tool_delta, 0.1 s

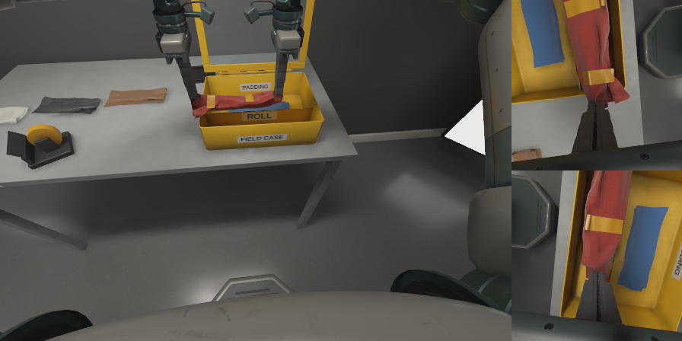R 70 351 552, 0 100 0, -10 0 99, 2. L -188 351 531, 0 100 0, 10 0 -99, 2. Base. Head -6 54. Camera 1385, 0 82 58, 100 0 0

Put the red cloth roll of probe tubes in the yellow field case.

R500500500500500500498 L499500500500500500498 B500495500
